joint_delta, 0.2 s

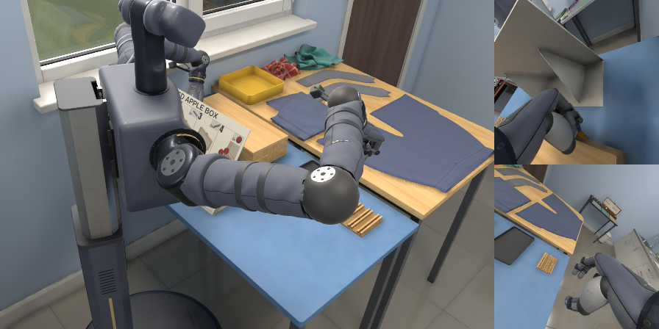R joints 129 56 -113 118 -94 64 -130, 508 -196 370, 0 0 -100, 97 24 0, 44, tips 15 18 125, 24 76 125, 6 76 125, -10 40 66, -21 39 60. L joints 51 87 -79 78 121 -89 -139, 299 543 82, 0 0 -100, 53 85 0, 0, tips 21 -44 80, 17 -48 125, 6 -43 74, -10 -41 66, -22 -39 60. Torso joints 699. Base. Camera -154 -977 1061, 34 72 -60, 92 -38 7

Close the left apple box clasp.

R500500500500500500500499t500500500i500500499m500500500r500500500l500500499 L504494504491497491501500t500500500i500500500m500500500r500500500l500500500 B500500500
